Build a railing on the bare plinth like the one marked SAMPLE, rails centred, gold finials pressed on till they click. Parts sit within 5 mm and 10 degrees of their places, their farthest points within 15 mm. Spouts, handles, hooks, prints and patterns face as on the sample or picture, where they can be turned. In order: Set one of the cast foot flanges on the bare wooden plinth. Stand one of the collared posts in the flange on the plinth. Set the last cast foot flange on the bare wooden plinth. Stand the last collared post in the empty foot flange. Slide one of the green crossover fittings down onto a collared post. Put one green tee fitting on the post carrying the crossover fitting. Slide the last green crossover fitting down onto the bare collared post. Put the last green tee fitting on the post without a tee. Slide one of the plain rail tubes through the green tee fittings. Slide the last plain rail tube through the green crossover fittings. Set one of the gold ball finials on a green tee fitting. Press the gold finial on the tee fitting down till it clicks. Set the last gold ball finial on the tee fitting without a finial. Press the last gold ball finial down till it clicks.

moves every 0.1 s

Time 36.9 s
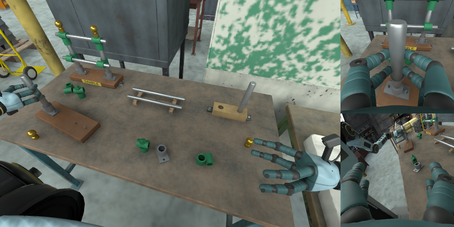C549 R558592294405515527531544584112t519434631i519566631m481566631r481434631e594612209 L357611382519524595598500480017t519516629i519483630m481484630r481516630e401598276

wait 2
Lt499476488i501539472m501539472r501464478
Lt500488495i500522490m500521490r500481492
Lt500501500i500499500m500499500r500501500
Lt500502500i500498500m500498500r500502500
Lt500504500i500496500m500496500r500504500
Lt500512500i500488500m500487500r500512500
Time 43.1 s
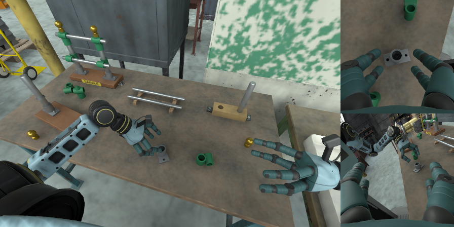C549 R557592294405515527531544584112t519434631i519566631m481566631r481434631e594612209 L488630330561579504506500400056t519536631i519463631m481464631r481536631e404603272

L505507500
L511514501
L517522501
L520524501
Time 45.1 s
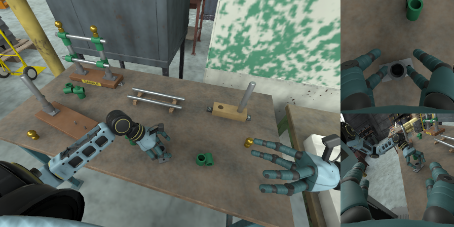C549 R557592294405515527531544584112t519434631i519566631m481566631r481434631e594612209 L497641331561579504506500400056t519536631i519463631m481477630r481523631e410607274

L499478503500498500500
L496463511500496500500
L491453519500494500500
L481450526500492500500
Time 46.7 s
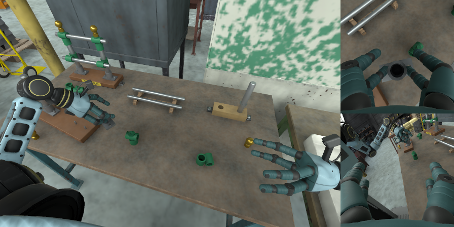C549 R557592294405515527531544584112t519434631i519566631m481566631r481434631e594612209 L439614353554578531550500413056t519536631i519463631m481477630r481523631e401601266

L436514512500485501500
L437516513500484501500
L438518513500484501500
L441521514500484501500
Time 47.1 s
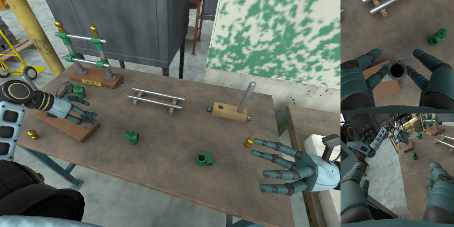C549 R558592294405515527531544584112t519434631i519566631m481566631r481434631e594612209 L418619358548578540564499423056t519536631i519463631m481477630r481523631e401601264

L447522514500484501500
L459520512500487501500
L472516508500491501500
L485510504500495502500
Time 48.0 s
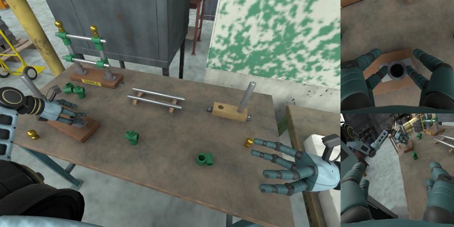C549 R558592294405515527531544584112t519434631i519566631m481566631r481434631e594612209 L404627362541579546575500434056t519536631i519463631m481477630r481523631e401601265

L501500499499500500500
L501502499
L501503499499500501500
L501504499
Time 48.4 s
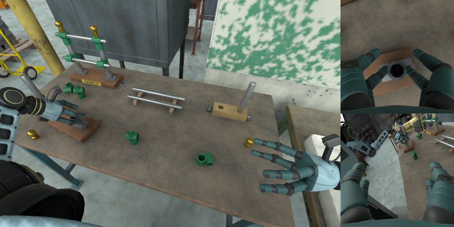C549 R558592294405515527531544584112t519434631i519566631m481566631r481434631e594612209 L404628363541579545575500434056t519536631i519463631m481477630r481523631e401601265

L501505499
L500505499
L500505499
L500505499
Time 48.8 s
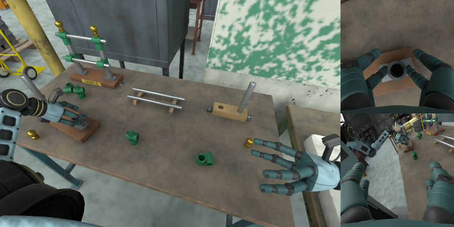C549 R558592294405515527531544584112t519434631i519566631m481566631r481434631e594612209 L404630363540579545575500434056t519536631i519463631m481477630r481523631e402601265

L501505498
L501505498
L501505498
L500505498
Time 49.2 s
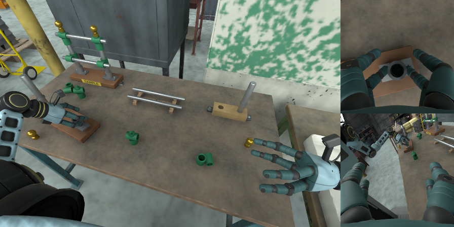C549 R558592294405515527531544584112t519434631i519566631m481566631r481434631e594612209 L404632363540579545575500434056t519536631i519463631m481477630r481523631e402602265

L500505499
L500505499
L500505499
L500504498
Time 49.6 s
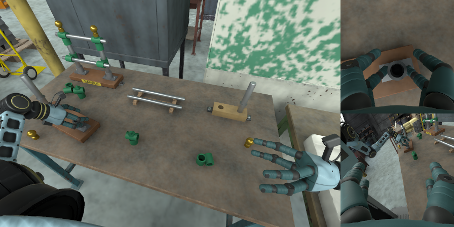C549 R557592294405515527531544584112t519434631i519566631m481566631r481434631e594612209 L404634363540579546575500434056t519536631i519463631m481477630r481523631e403602265

L500503498
L500499499
hold
hold
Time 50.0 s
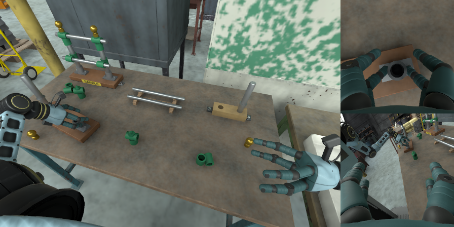C548 R557592294405515527531544584112t519434631i519566631m481566631r481434631e594612210 L404634363540580545575500434056t519536631i519463631m481477630r481523631e402602265

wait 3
Lm500514496r500486496
Lm500506499r500494499
Lt500501500i500499500m500499500r500501500
Lt500502500i500498500m500498500r500502500
L501500499t500499500i500501500m500498500
Li500503500
Li500503500
hold
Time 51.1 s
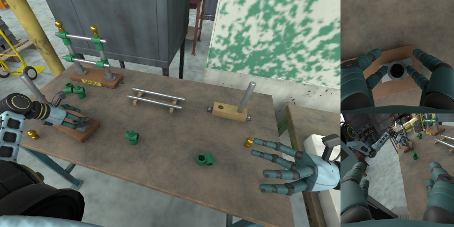C549 R558592294405515527531544584112t519434631i519566631m481566631r481434631e594612209 L404634363540580545575500434055t519535631i519464631m481475631r481525631e403602265

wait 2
L500498498
L497492495
L493485491
L493479491
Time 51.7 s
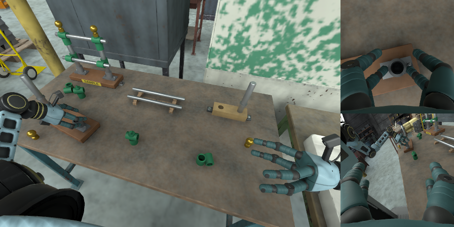C549 R557592294405515527531544584112t519434631i519566631m481566631r481434631e594612209 L402631361540580545575500434053t519535631i519465631m481474631r481525631e402602264

L497477494
L510472502m500492500r500508500
L523467510500500499500r500509500
L538463515m500492500
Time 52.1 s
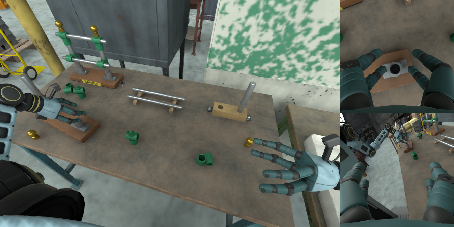C548 R558592294405515527531544584112t519434631i519566631m481566631r481434631e594612209 L406622363540579545575500434053t519535631i519465631m481469631r481531631e401600265

L549464516
L558468514501501499500
L563473511502501498500
L566478508503501497500r500501500
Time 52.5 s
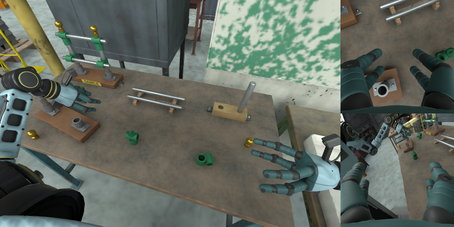C549 R557592294405515527531544584112t519434631i519566631m481566631r481434631e594612209 L425612368541579546575500434053t519535631i519465631m481466631r481534631e401599271

L568483506503501496500
L569487504503502496500
L570489504503502496500e507501517
L570492503504502496500e509501518
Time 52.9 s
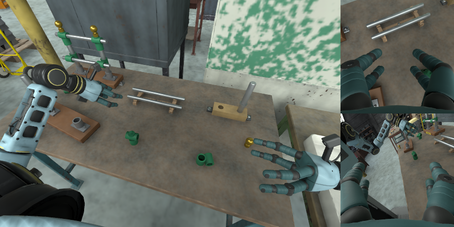C549 R557592294405515527531544584112t519434631i519566631m481566631r481434631e594612209 L447608370544576548574499433053t519535631i519465631m481466631r481534631e403600277

L571494502504502495500e511503519
L571497501504503494500
L571498501505503494500
L570500501505503494500
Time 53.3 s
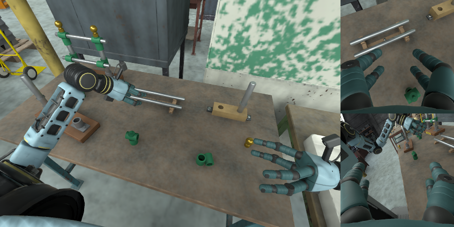C549 R557592294405515527531544584112t519434631i519566631m481566631r481434631e594612209 L471607371549571550572498431053t519535631i519465631m481466631r481534631e407601284

L570501501506503494500
L571502500506503493500
L571502500506504492500
L571503500506504492500
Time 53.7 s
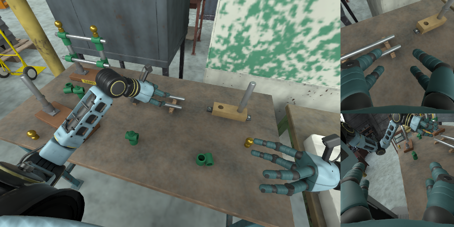C549 R557592294405515527531544584112t519434631i519566631m481566631r481434631e594612209 L491607371555566552570498429053t519535631i519465631m481466631r481534631e417605290

L570504500507504492500
L570505500507504492500
L570505500508504491500
L571506501508504491500
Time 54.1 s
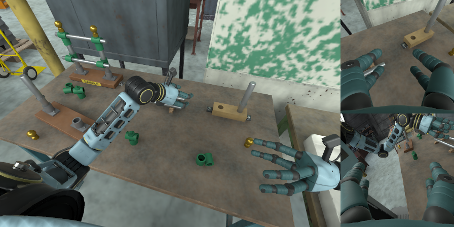C549 R557592293405515527531544584112t519434631i519566631m481566631r481434631e594612209 L517609372563555554566497425053t519535631i519465631m481466631r481534631e431610293

L571507501508504491500
L570508500508504491500
L570508500509505490500
L569508500510505489500
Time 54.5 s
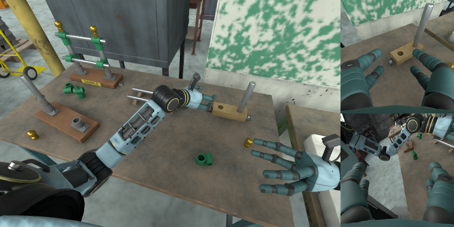C549 R557592293405515527531544584112t519434631i519566631m481566631r481434631e594612209 L541611373571544555562497422053t519535631i519465631m481466631r481534631e446613294

L569509501510505489500
L568509501510505489500
L567509502510505489500
L557508501509504490500
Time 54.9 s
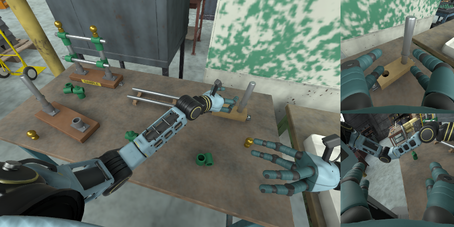C549 R557592293405515527531544584112t519434631i519566631m481566631r481434631e593612209 L563614374579528555558499418053t519535631i519465631m481466631r481534631e461611294

L545507500507504492500
L527504500505502495500
hold
hold
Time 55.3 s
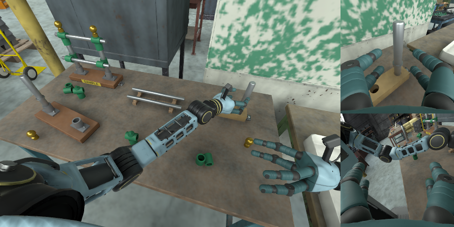C549 R557592293405515527531544584112t519434631i519566631m481566631r481434631e593612209 L573615374581521554556500417053t519535631i519465631m481466631r481534631e468608296

hold
L499500499
hold
L502501501t500498500i500503500m500503500r500497500
L509503504500501500500t500491498i500514497m500513498r500486498
L516505509t500497500i500504499m500504500r500496500
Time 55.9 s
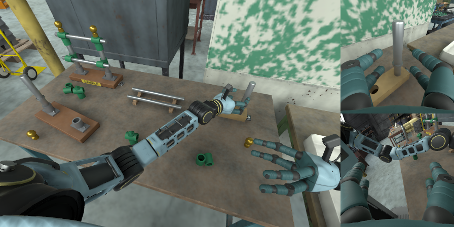C549 R557592293405515527531544584112t519434631i519566631m481566631r481434631e593612209 L574616375581521554556500417048t519533631i519468631m481469631r481531631e469608297

L523506513499501500500t500489498i500517496m500517497r500483497
L525506515t500502501i500496501m500496501r500504501
L523505514r500505501
L516503511
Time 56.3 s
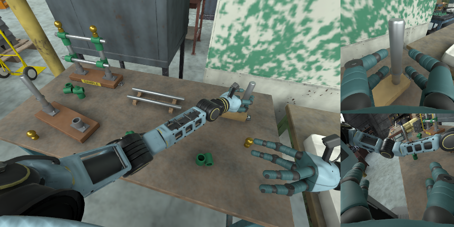C549 R557592293405515528531544584112t519434631i519566631m481566631r481434631e593612209 L582618379582521553555499416039t519529631i519474630m481474630r481526631e477599303

L508501507
hold
hold
hold
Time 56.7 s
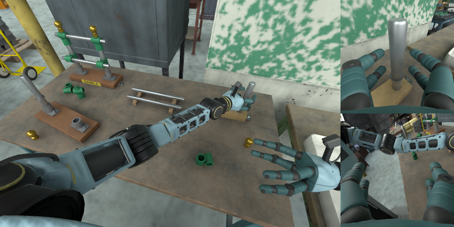C549 R557592293405515527531544584112t519434631i519566631m481566631r481434631e593612209 L585619382582521554555499416045t519531631i519469631m481470631r481531631e480594305

hold
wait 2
L497498498
hold
hold
